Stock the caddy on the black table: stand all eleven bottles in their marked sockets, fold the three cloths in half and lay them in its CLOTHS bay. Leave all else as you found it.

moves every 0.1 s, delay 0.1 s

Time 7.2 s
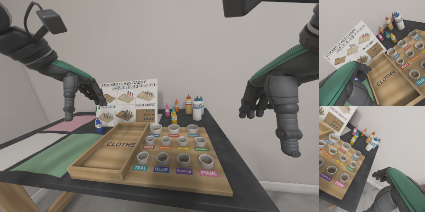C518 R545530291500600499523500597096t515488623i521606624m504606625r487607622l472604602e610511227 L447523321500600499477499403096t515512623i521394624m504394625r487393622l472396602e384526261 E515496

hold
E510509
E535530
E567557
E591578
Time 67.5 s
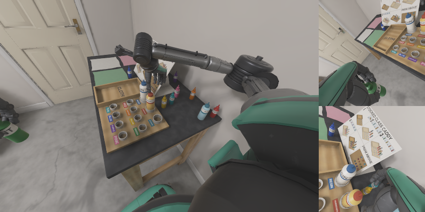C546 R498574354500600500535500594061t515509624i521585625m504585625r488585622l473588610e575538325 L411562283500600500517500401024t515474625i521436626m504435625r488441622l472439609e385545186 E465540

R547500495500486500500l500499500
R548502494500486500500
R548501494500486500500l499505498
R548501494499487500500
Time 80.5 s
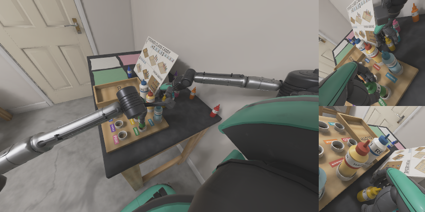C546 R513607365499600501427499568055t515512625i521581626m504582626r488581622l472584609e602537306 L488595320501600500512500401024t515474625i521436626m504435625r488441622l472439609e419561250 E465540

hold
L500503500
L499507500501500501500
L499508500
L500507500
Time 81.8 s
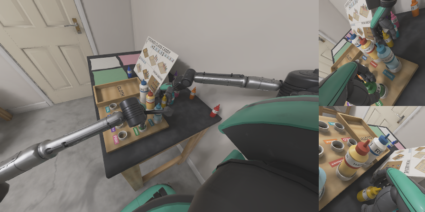C546 R513607365499600501427499568055t515512625i521581626m504582626r488581622l472584609e602537306 L488603320500600501512501401024t515474624i521436626m504435625r488441622l472439609e419564248 E465540

hold
Lt501497500i500502500m500502500
Lt500501500i500501500m500501500
Li500499500m500499500r500499500l500499500
Lt500502500i500498500m500498500r500498500l500498500
Lt500502500i500497500m500497500r500497500l500497500
Lt500503500i500497500m500497500r500496500l500496500
Lt500507500i500491500m500492500r500491500l500490500
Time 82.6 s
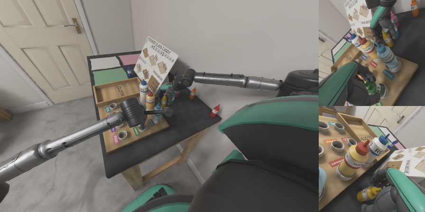C546 R513607365499600501427499568055t515512625i521581626m504582626r488581622l472584609e602537306 L488603320500600501512501401029t516477625i522433626m504433625r488439622l472437609e419564248 E465540

Lt500505500r500486500l500489500
Lr500490500l500489500
Lr500494500
hold
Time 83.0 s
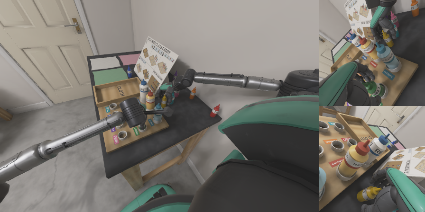C546 R513607365499600501427499568055t515512625i521581626m504582626r488581622l472584609e602537306 L488603320500600501512501401042t515482625i522425626m504425625r488426622l472425609e419564248 E465540

hold
Lt500499500
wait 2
R499499500t500506500i500495500m500494500r500494500l500493500 L500492500
R498499499t500511500i500489500m500488500r500489500l500488500 L500483500
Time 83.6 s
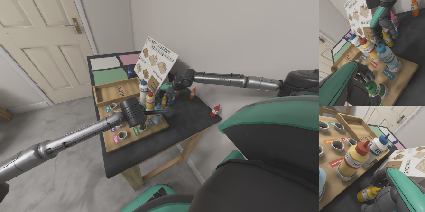C546 R513607365499600501427499568054t515512625i521581626m504581626r488581622l472584609e602537306 L488603320500600501512501401042t515482625i522425626m504425625r488425622l472422609e419564248 E465540

Rt499512500i500488500m500487500r500488500l500487500 L501474499
Rt499511500i500489500m500492500r500494500l500495500 L500468499e499484507
Rt500504500m500494500r500494500l500495500 L498461499
Rt500504500 L494459498
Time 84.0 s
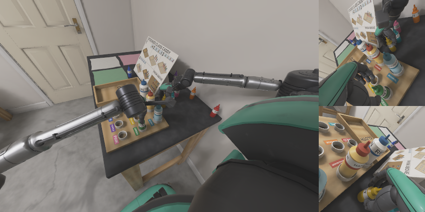C546 R512607365499600501427499568027t515525625i521567626m504568626r488569622l472571609e602537306 L488591320500600501512501401042t515482625i522425626m504425625r488425622l472422609e419560250 E465540

Rt501503499i500497499m500499499r500493500l500492500 L486464494499502500500
Rt501509498i500495499m500499499 L476472490499503500500
L466480487500504500500
L459486484500505500500
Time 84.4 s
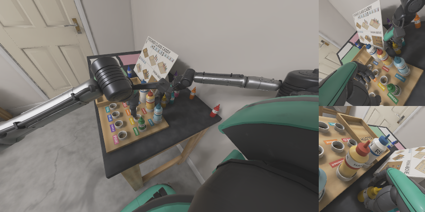C546 R512607365499600501427499568025t515526624i521566626m504566625r488562622l472563609e602537306 L480577317500600501509501400042t515482625i522425626m504425625r488425622l472422609e414554249 E465540

Ri500495498m500498499 L456489483499505500500e467496468
Rt501508498i500493498m500496499r500497500l500498500 L456490483499505500500
L456489483500505500500
L456490482500505500500
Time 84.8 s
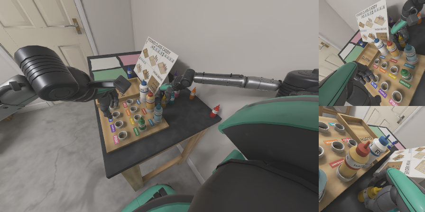C546 R512607365499600501427499568024t515527624i521566626m504565625r488560622l472561609e602538306 L462572309501600500501500400042t515482625i522425626m504425625r488425622l472422609e400553236 E465540

L456489482499505501500
L456489483499505501500
L456489483499505500500
L456490483499505500500
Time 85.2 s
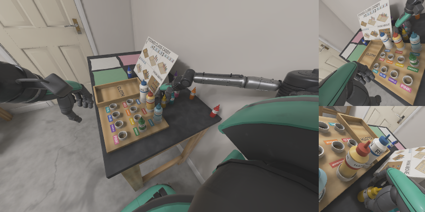C546 R512607365499600501427499568024t515526624i521566626m504565625r488559622l472561609e602538306 L443568302500600500494500400042t515482625i522425626m504425625r488425622l472422609e391552220 E465540

L456490483500505500500
L457490483500505500500e490491462
L461490484499505500500
Ri499494499m500498500 L467491487499504500500
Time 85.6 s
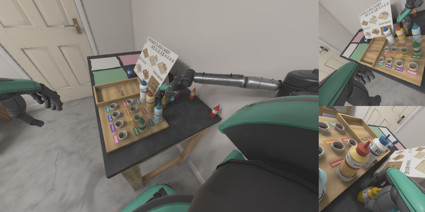C546 R512607365499600501427499568024t515526624i521566626m504565625r488559622l472561609e602537306 L424563294500600500486500401042t515482625i522425626m504425625r488425622l472422609e386550203 E465540

L476494491500503500500
Rt500507499m500498499 L485496494
Rt500506499i500495499 L492498497
Rt500505499
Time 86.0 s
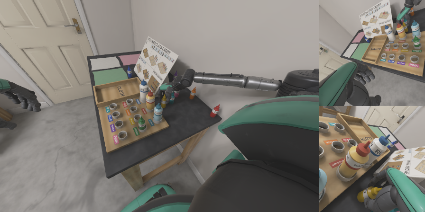C546 R512607365499600501427499568024t515526624i521566626m504565625r488559622l472561609e602538306 L415561291500600500482500402042t515482625i522425626m504425625r488425622l472422609e385548195 E465540

Rt500504499i500497499m500499500
Rt500503499
R500499500
R500494500
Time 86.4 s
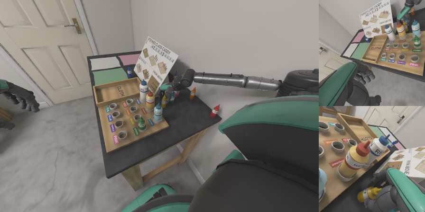C546 R512607365499600501427499568025t514525624i521565626m504565626r488559622l472561609e602538306 L414561290500600500482500402042t515482625i522425626m504425625r488425622l472422609e385548194 E465540

R500487500t501508499i500496499
R500479500t501510498i500495499m500498499
R500472499
R500464499t501508499
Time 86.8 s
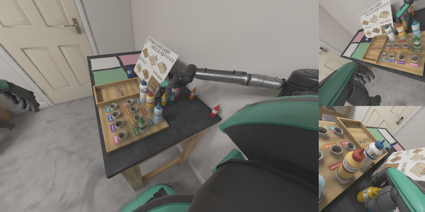C546 R512601365499600501427499568024t515526624i521566626m504565625r488559622l472561609e602537305 L414561291500600500482500402042t515482625i522425626m504425625r488425622l472422609e385548194 E465540

R500457500t501506499
R499454500t501505499
R499454500t500504499i499496499
R499455499t500504499m501499499
